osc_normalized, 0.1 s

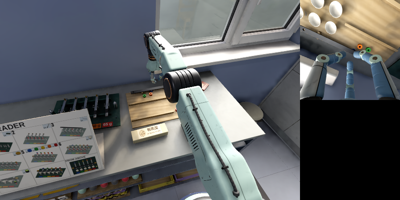R 702 -24 130, -1 -9 -100, 9 99 -9, 23, tips 0 -20 147, 17 9 147, -17 10 146. Base. Head -15 48. Camera 45 188 704, 65 -17 -74, -26 -97 0

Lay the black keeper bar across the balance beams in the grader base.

[0.000, 0.000, 0.000, 0.000, 0.000, 0.000, 0.67, 0.000, 0.000, 0.000, 0.000, 0.000, 0.000, 0.000, 0.000, 0.000, 0.000, -0.041, 0.000, 0.000, 0.000]
